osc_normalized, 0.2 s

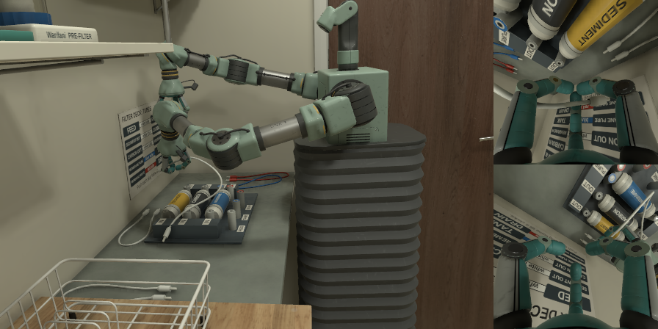R 625 -138 316, 0 0 -100, 0 100 0, 32, tips 0 -25 133, 21 12 133, -21 12 133. L 621 -34 161, 11 -43 -90, 42 84 -35, 5, tips 0 10 132, 10 -6 134, -9 -5 133. Base. Camera 269 1345 552, 7 -96 -27, -100 -5 -6

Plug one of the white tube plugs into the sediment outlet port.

[0.000, 0.000, 0.000, 0.000, 0.000, 0.000, 0.54, 0.000, 0.000, 0.000, 0.000, 0.000, 0.000, 0.000, 0.000, 0.000, 0.003, 0.021, 0.010, 0.017, -0.014, -0.014, 0.92, 0.000, 0.000, 0.000, 0.000, 0.000, 0.000, 0.000, 0.000, 0.000, 0.000, 0.000, 0.000]
